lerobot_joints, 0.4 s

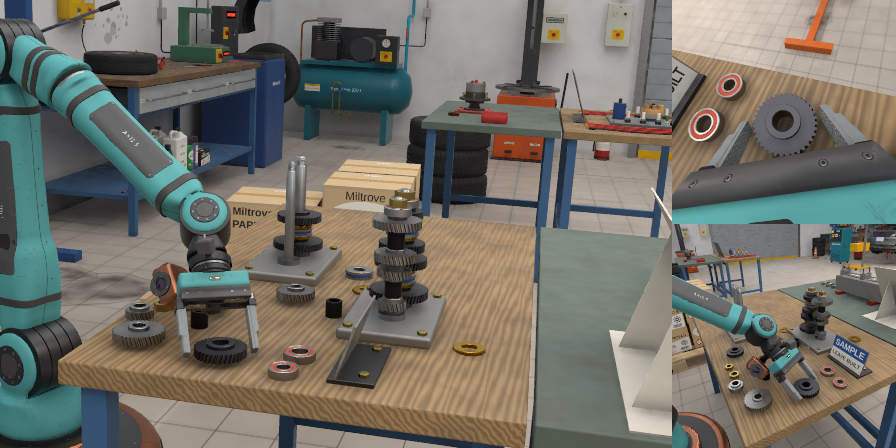R joints 20 -11 133 -56 34 -98, 538 -280 20, 35 -61 -71, -87 -50 0, 95. Base. Camera 983 -1557 536, -20 95 -23, 97 22 5
{"j1.pos": 19.8, "j2.pos": -10.8, "j3.pos": 132.8, "j4.pos": -55.7, "j5.pos": 33.7, "j6.pos": -98.3, "grip.pos": 87, "forward.pos": 0.0, "left.pos": 0.0, "turn_left.pos": 0.0}

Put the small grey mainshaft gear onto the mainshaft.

{"j1.pos": 19.6, "j2.pos": -11.0, "j3.pos": 132.6, "j4.pos": -55.0, "j5.pos": 34.1, "j6.pos": -99.0, "grip.pos": 60, "forward.pos": 0.1, "left.pos": 0.0, "turn_left.pos": 0.0}
